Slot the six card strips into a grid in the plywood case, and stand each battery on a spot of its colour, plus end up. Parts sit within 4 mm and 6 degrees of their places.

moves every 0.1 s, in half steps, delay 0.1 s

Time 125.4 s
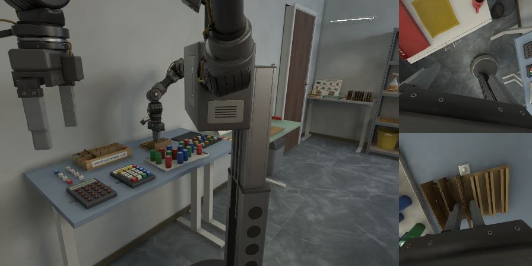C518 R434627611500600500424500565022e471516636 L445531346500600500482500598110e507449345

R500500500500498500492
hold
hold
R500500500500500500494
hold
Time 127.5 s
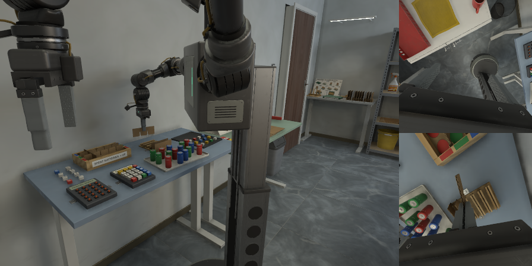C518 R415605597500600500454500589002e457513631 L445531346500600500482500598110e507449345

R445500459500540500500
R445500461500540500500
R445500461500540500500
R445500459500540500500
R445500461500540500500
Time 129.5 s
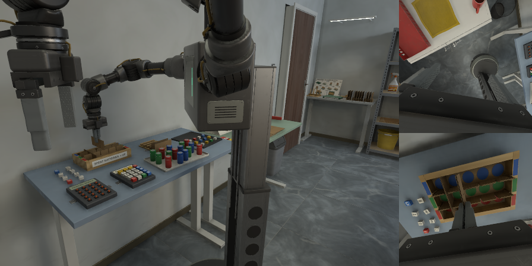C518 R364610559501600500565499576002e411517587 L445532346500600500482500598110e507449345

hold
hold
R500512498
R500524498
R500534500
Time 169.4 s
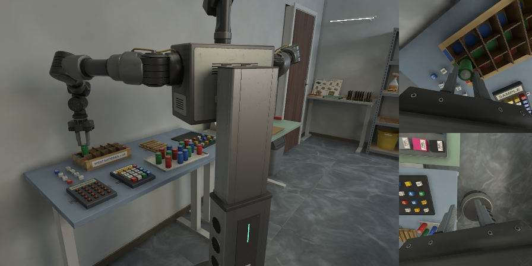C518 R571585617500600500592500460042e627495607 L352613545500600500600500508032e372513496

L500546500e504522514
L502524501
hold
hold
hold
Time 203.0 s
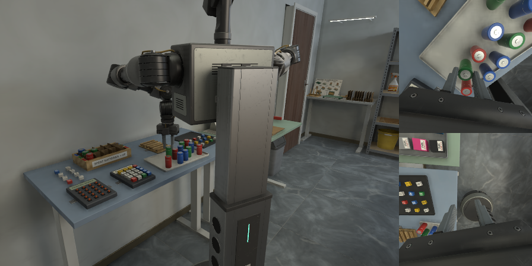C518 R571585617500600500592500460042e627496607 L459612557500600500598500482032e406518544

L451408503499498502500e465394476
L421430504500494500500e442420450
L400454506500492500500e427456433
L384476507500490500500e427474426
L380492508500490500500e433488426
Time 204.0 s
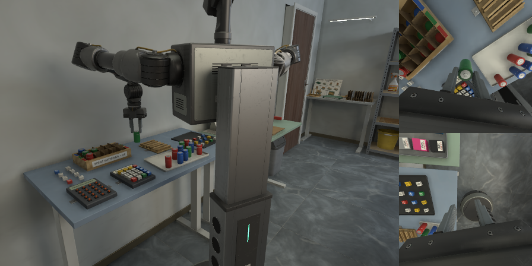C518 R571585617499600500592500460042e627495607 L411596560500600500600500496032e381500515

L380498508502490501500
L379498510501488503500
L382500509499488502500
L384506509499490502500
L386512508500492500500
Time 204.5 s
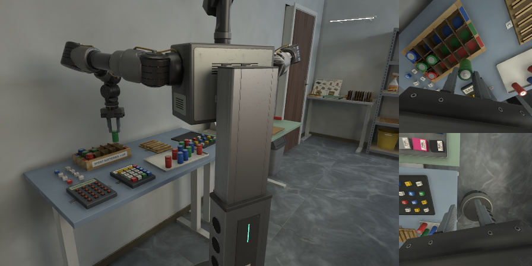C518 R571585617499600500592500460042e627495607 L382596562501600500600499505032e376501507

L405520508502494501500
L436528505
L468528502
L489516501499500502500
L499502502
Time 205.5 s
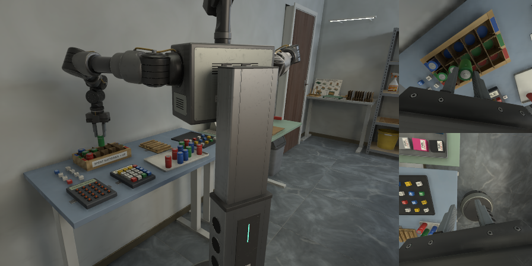C518 R571585617499600500592500460042e627495607 L367606563500600500600500508032e377508509

L500574500
L502564501
L503546499
L501522498
hold
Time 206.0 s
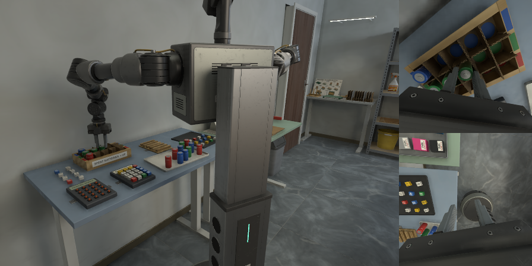C518 R571585617500600500592500460042e627495607 L367620563500600500600500508032e378517512

hold
hold
L498500499500500500510
hold
hold
L500500500
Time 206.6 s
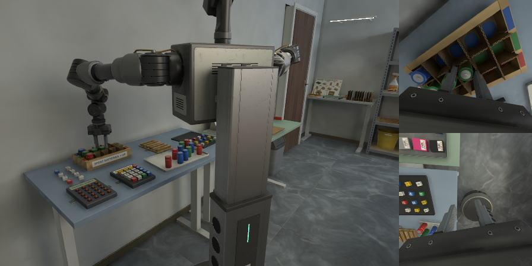C518 R571585617499600500592500460042e627495607 L367620563500600500600500508042e378517512

L500496500
L502476501
L506452500
L525438500500502500500e491454489
L552438500e492452491
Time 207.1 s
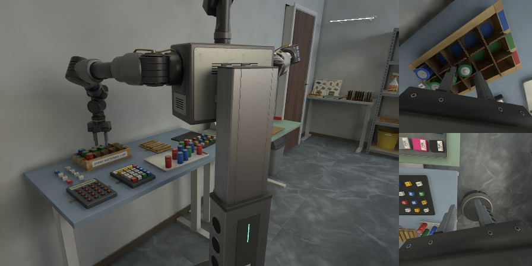C518 R571585617500600500592500460042e627495607 L369612563500600500600500508042e377512510

L584454501500504500500
L606472502500504500500
L619488502498506499500
L621496501498508499500e516496530
L621500501499508497500e523498539
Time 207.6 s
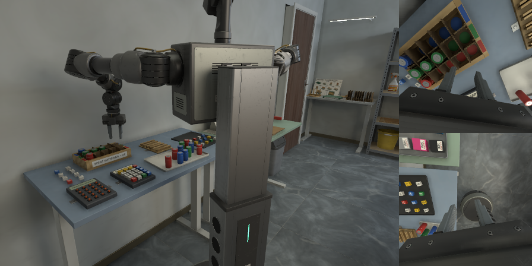C518 R571585617500600500592500460042e627495607 L393606564499600500600501503042e378508512

L623500501501506498500
L623498503500506500500
L623500501500506500500
L621500501498508499500
L621500501501508498500e552506562
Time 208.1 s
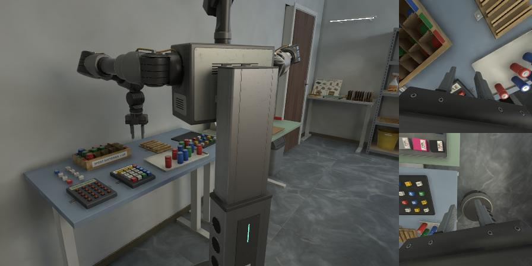C518 R571585617499600500592500460042e627495607 L423606565499600500600501498042e387509525

L623500501501506498500e560502569
L623502501500506500500
L623506501498506499500
L619508502500506500500
L608524503501506498500
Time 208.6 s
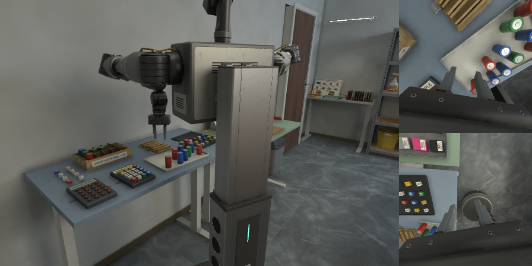C518 R571585617500600500592500460042e627495607 L453606566500600500600500492042e404512543

L592540500
L561550500e554542530
L530548499e534532517
L508532501e515518507
Le504508501
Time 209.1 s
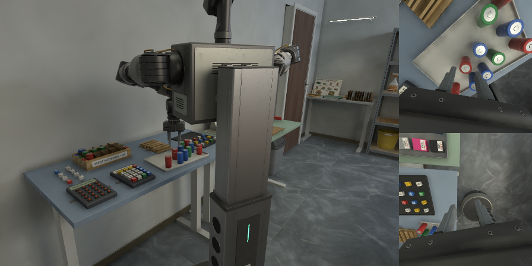C518 R571585617499600500592500460042e627496607 L467617566500600500600500491042e415520550

hold
hold
hold
L498512499
L498526499
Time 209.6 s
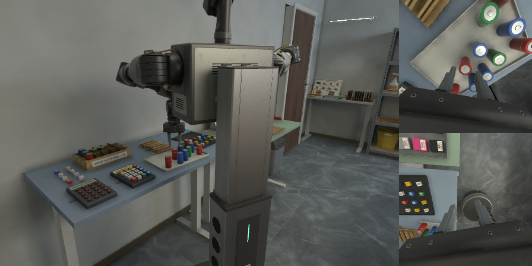C518 R571585617499600500592500460042e627495607 L467617566500600500600500491042e415521550

L498534499
L500528500
L500516500
L501506498
hold
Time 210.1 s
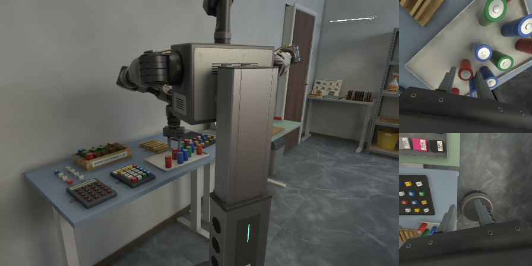C518 R571585617499600500592500460042e627495607 L467623566500600500600500491042e416525549

hold
hold
L500500500500500500478
hold
L500500500
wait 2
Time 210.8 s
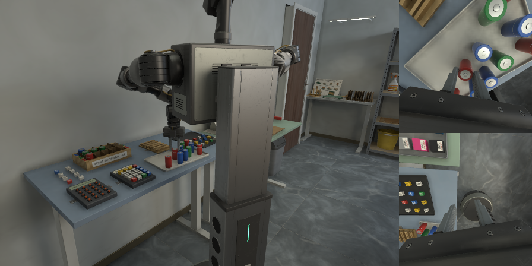C518 R571585617499600500592500460042e627495607 L467623566500600500600500491032e416525549

hold
L500488500
L500466500
L498436499
L496410499
L482402496
L458408493e461420477
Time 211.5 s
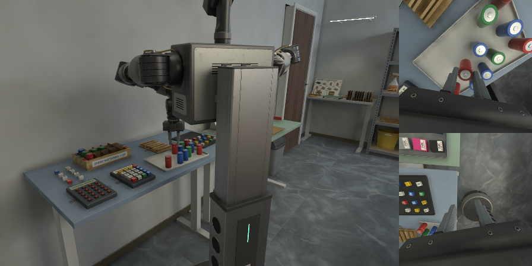C518 R571585617499600500592500460042e627495607 L466610566500600500600500491032e413514549

L428428488499498502500e446412464
L407452483500496500500e433430447
L392474478500494500500e421458433
L385488478498494499500e417480425
L385496480500494500500
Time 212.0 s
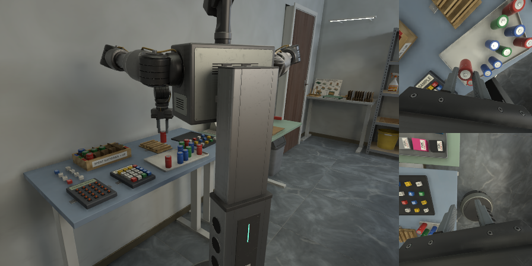C518 R571585617499600500592500460042e627495607 L447596562500600500600500493032e396500535

L385498480500492500500
L385500478500492500500
L385500478499494502500
L385500478499494502500
L387498479499494502500e457494425
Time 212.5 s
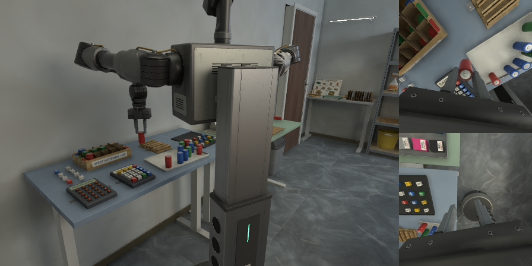C518 R571585617499600500592500460042e627495607 L418596557500600500600500499032e380500515

L385498480500492500500e461494425
L385498480500492500500e467502431
L385500480500492500500
L387502479499494502500
L387506479501494503500
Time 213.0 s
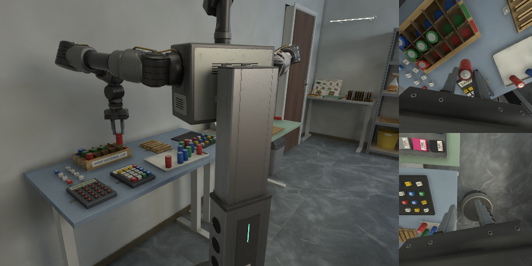C518 R571585617499600500592500460042e627495607 L390596551501600500600499505032e373501498

L395512481
L412520485
L438528489500498500500
L468524494
L488514498
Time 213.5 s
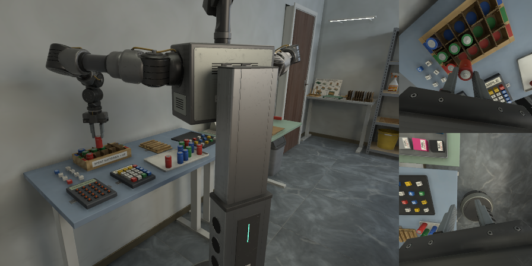C518 R571585617500600500592500460042e627495607 L369601547501600500600499508032e371505492

hold
hold
hold
hold
hold
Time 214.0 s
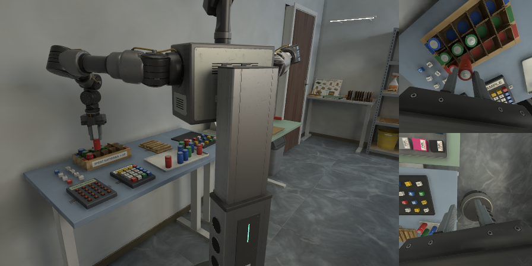C518 R571585617499600500592500460042e627495607 L368602547500600500600500508032e371505492

L500522500
L501546498e503518511
L501568498
L500572500
L502564501
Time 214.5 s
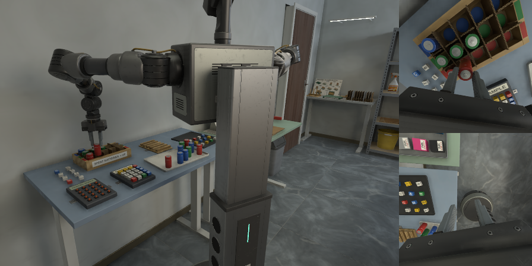C518 R571585617499600500592500460042e627496607 L368613547500600500600500508032e371510495

L500546500
L500524500
hold
hold
hold
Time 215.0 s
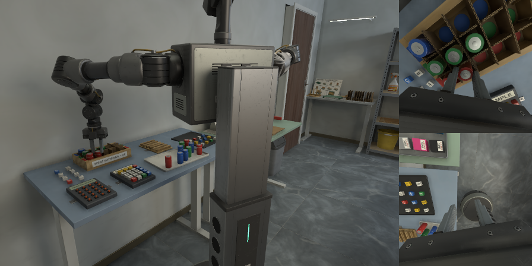C518 R571585617499600500592500460042e627495607 L368620547500600500600500508032e372515497

hold
L500500500500500500510
hold
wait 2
L500488500
L503468499
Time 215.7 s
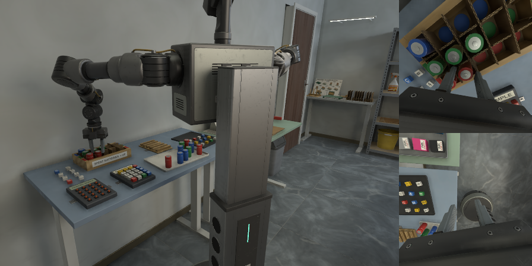C518 R571585617499600500592500460042e627496607 L368620547500600500600500508042e372514497

L513448498500502500500
L531438495
L558444495500506500500
L586460494500512500500e503472503
L606478491500516500500
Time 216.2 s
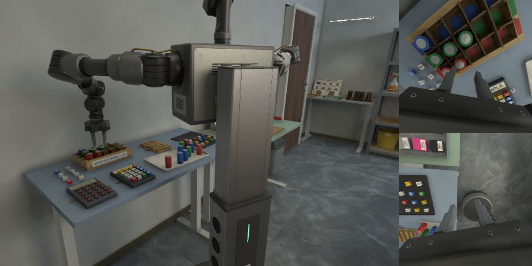C518 R571585617500600500592500460042e627495607 L376607546500600501600500505042e371507494

L614490490498516499500
L616498491498516499500
L616500491500516500500
L615500488500516500500e522500555
L615500488501518498500
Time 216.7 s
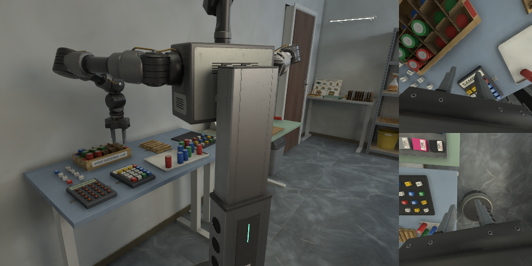C518 R571585617500600500592500460042e627495607 L404606544499600500600501491042e374507503

L616500491499518497500
L616500491499518497500
L614500490500516500500
L615500488500516500500e566506596
L614504490500516500500
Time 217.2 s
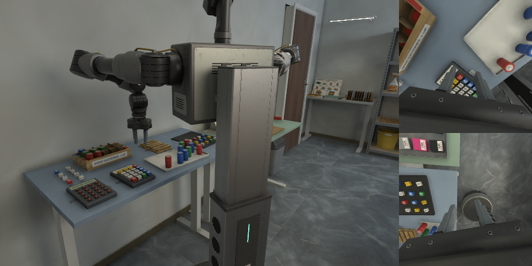C518 R571585617500600500592500460042e627495607 L432606542500600500597501477042e385509523

L614508490498516499500
L609520488499514497500
L594534488501512498500
L569546488
L537548491500504500500
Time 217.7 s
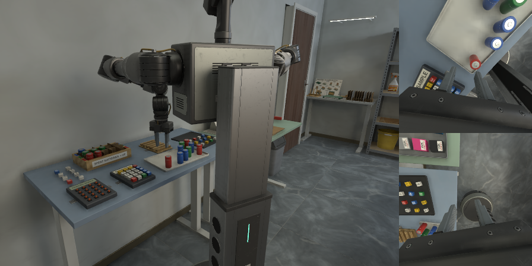C518 R571585617499600500592500460042e627495607 L458610540500600500594500465042e404517543

L514540494
hold
hold
hold
hold
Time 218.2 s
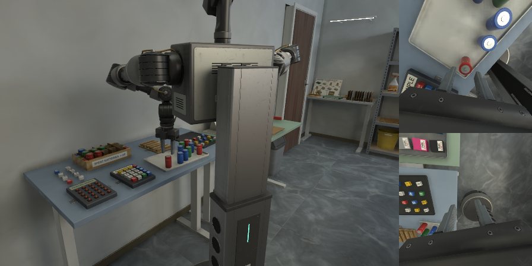C518 R571585617500600500592500460042e627495607 L461617539500600500594500465042e406522544

L500512500
L499526502e501518498
L498534499e501522498
L498528499e501518498
L501518498e501514498
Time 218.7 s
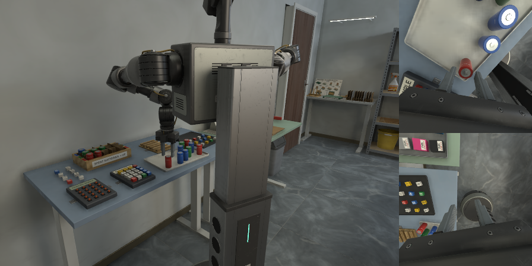C518 R571585617499600500592500460042e627495607 L461622540500600500594500465042e407526543

Le499508497
hold
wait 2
L500500500500500500478
hold
hold
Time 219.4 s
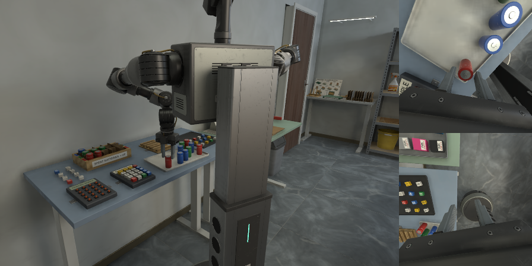C518 R571585617500600500592500460042e627495607 L461623539500600500594500465042e407527543

hold
hold
hold
L498488499
L500466500
L499438502
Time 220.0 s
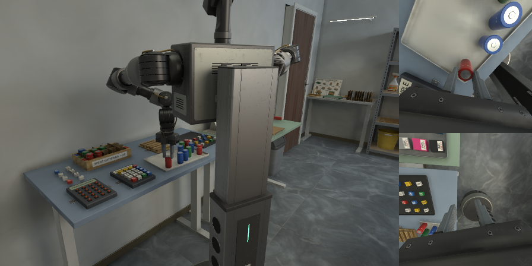C518 R571585617499600500592500460042e627495607 L461622539500600500593500465032e406525543

L499412502
L484402503500498500500
L462408507500496500500
L433428512500492500500
L409450517500486500500e421442425
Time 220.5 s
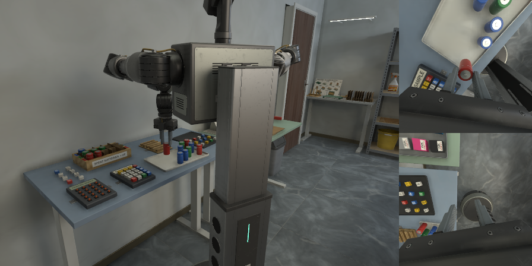C518 R571585617499600500592500460042e627495607 L457601541500600500594500466032e400505539

L393472521500482500500e418460413
L386488521500482500500
L388496523500482500500
L388498523500482500500
L388498523499480502500
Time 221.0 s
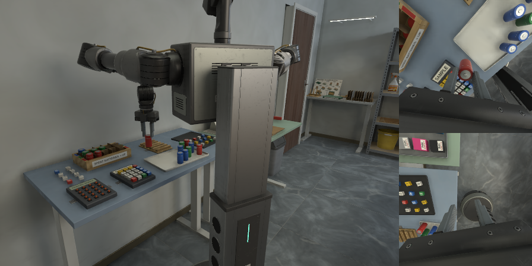C518 R571585617499600500592500460042e627495607 L430596545501600500598499480032e381500517

L388500521499480502500
L388500523499482502500
L388500523502482501500
L388500523502482501500e485496462
L388500523502480501500
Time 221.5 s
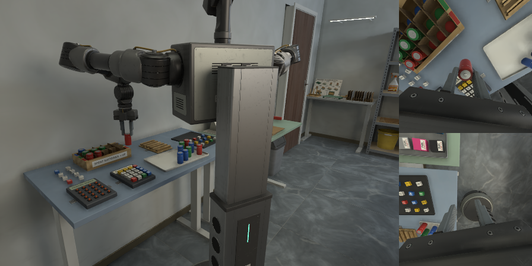C518 R571585617499600500592500460042e627495607 L403596550501600500600499496032e374501502

L392504522499484502500
L399512520499486502500
L415522517
L441528513502496501500
L468526507
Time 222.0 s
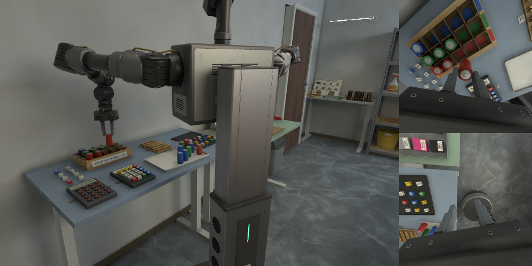C518 R571585617499600500592500460042e627496607 L378599555500600500600500507032e374503501

hold
hold
hold
hold
L500522500
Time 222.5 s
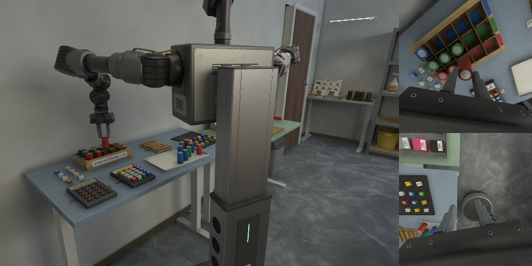C518 R571585617499600500592500460042e627496607 L376602555500600500600500507032e373505501

L500546500
L501568498e503534516
L500572500
L502564501
L502546501
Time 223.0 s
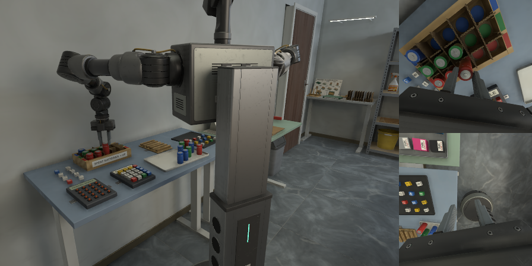C518 R571585617500600500592500460042e627495607 L376615555500600500600500507032e375513504

L500524500
hold
hold
hold
L500500500500500500510
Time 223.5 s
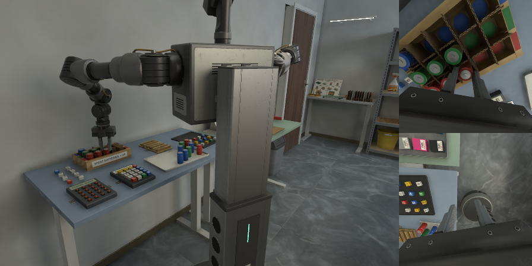C518 R571585617499600500592500460042e627495607 L376620555500600500600500507032e375515505

hold
hold
hold
L500496500
L502478501
L504456501
